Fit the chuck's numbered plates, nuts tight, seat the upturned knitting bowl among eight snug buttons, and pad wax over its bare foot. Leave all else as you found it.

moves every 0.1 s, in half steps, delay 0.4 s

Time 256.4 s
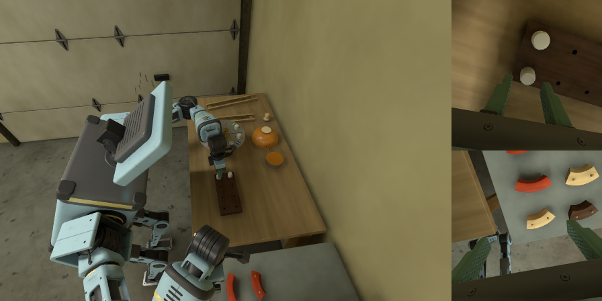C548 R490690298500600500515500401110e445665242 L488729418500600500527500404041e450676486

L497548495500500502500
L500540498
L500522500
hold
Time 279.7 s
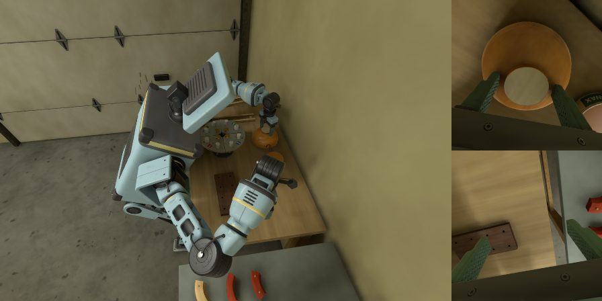C548 R533690355500600500515500401110e488665299 L557727493500600500551500414075e495677539

L500504500500500500490
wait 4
L500480500
L498454500
L492422497e496458501
L485406494e496452499
L481396493e496448497
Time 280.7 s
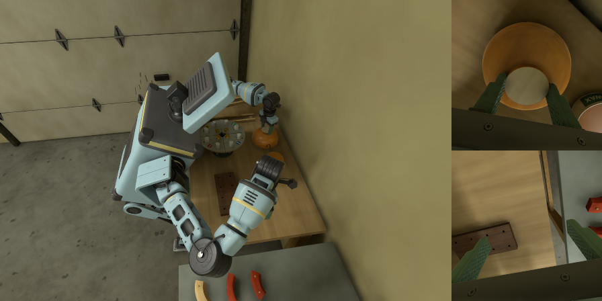C548 R533690355500600500515500401110e488665299 L557726493500600501551500414057e495677539

L477400492e495446495
L473400490e488432496
L462406484498500500500e482430501
L441424479e472434512
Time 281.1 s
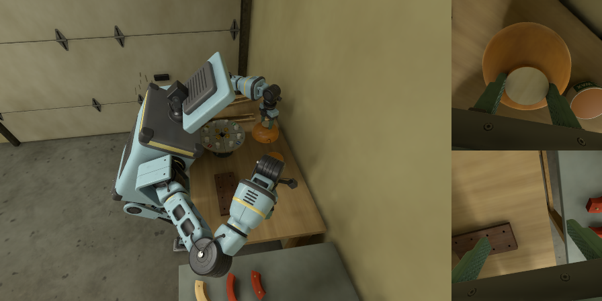C548 R533690355500600500515500401110e488665299 L556712493500600501551500414057e495670539

L421452474e470460522
L410476468e474480524
L404492465e476490525
L400498465e478494523
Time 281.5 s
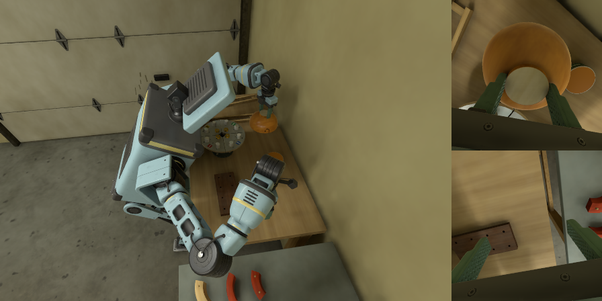C548 R533690355500600500515500401110e488665299 L549690490500600500551500414057e492656539

L400500467e481492517
L402500465e482484511
L402500465e487484504
L404500465e490484502
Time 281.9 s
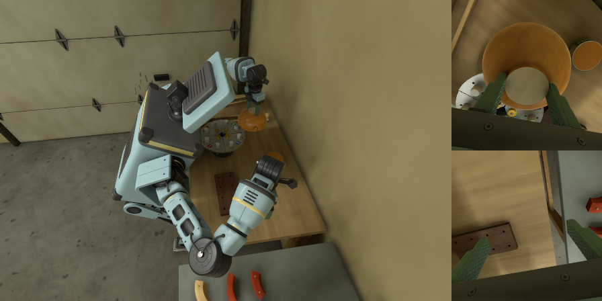C548 R533690355500600500515500401110e488665299 L531684484501600500552500414057e486650544

L412504468e492484499
L431512475e497488495
L452514483e498494500
L477510490
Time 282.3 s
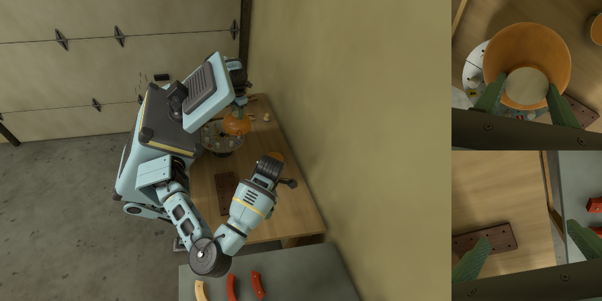C548 R533690355500600500515500401110e488665299 L509684477500600500552500414057e482647547

L493504495
hold
hold
hold
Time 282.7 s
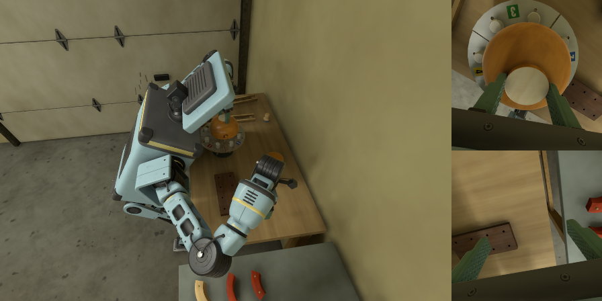C548 R533690355500600500515500401110e488665299 L494686472500600500552500414057e481644547

L500504502
L498508502
L498510502
L496510501
L496510501502502500500
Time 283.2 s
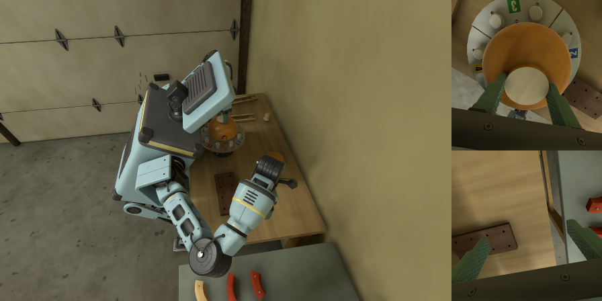C548 R533690355500600500515500401110e488665299 L493687471500600500552500414057e481644547

L498510500
L500510500500500500500
L500510500
L500510500
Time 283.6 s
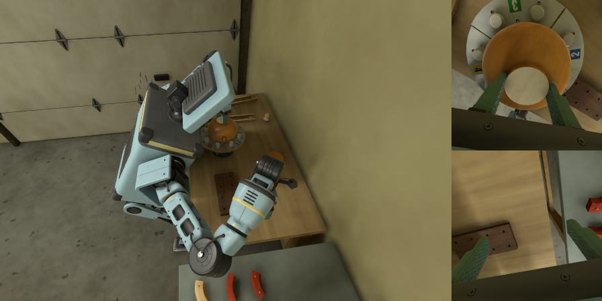C548 R533690355500600500515500401110e488665299 L492689471500600500552500414057e481645547

L500510500
L500510500
L500510500
L500510500
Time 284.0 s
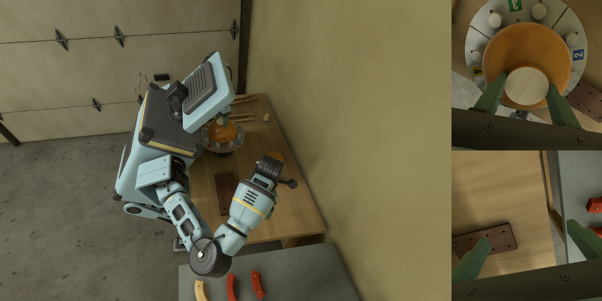C548 R533690355500600500515500401110e488665299 L492691471500600501551501414057e482647547

L500510500
L500510500
L500510500
L500514500
